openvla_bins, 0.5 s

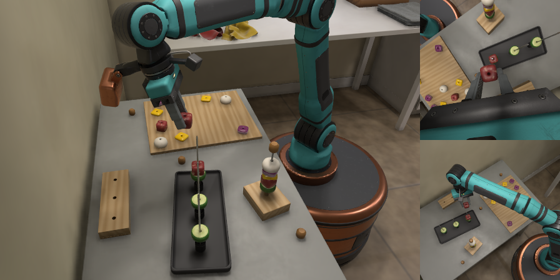R -65 -49 752, 31 76 57, -10 63 -77, 31. Camera 660, 0 -78 -63

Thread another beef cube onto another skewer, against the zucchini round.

136 172 80 127 113 118 60
